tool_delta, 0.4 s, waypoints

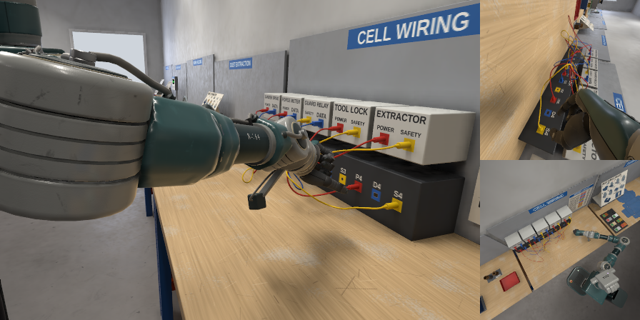R 200 211 607, 85 50 16, -19 0 98, 15, tips 15 25 124, 15 68 125, 6 44 74, -10 40 66, -22 39 60. Base. Camera 339, 0 25 97, 100 -1 0

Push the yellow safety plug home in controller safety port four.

R505505561490512494499t501500500i500500500m500500500r500500500l500500500
